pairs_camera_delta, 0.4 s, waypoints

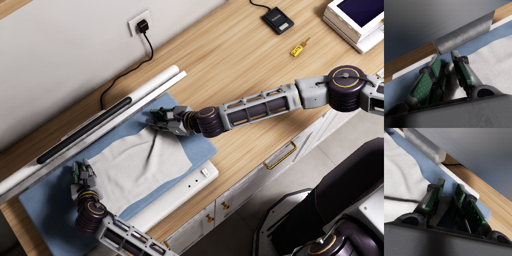R -122 -30 1390, -77 -5 64, 35 -87 34, 25. L -355 134 1334, -32 -51 80, 91 -39 11, 24. Camera 1377, -4 -38 -93

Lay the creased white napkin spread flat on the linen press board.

R: position x=+5 y=-7 z=-2 rotation rx=+0.1 ry=+0.0 rz=-0.8 grip=+12 | L: position x=-7 y=+3 z=-7 rotation rx=-0.3 ry=+1.7 rz=+3.8 grip=+12
